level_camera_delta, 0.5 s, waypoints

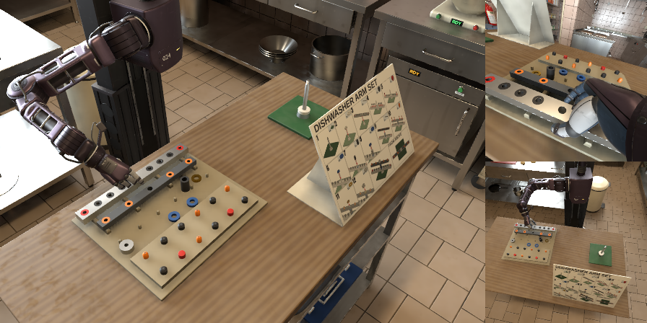R -296 870 866, 34 87 37, 77 -2 -64, 29, tips 13 11 104, 13 68 105, 5 37 63, -8 34 55, -18 33 50. Base. Camera 913, 1 68 73, 100 -1 0

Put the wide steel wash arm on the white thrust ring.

R501504501500500500495t500505500i500495500m500500500r500500500l500500500 B500500500
